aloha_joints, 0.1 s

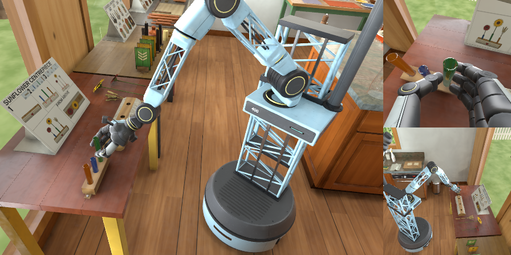R joints 33 44 7 109 33 -23 63, 771 -419 100, 56 -47 -68, -64 -77 1, 18, tips 0 -20 175, 30 18 178, 0 21 178, -30 16 177. Torso joints 503. Base. Camera 1142 337 881, -61 -48 -63, -66 75 7
[0.579, 0.760, 0.129, 1.906, 0.577, -0.408, 1.105, 0.12, 0.000, -0.020, 0.175, 0.030, 0.018, 0.178, 0.000, 0.021, 0.178, -0.030, 0.016, 0.177, 0.503, 0.000, 0.000, 0.000]

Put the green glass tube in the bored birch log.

[0.557, 0.703, 0.099, 1.914, 0.618, -0.357, 1.077, 0.02, 0.000, -0.018, 0.174, 0.030, 0.018, 0.178, 0.000, 0.017, 0.177, -0.030, 0.015, 0.178, 0.503, 0.000, 0.000, 0.000]
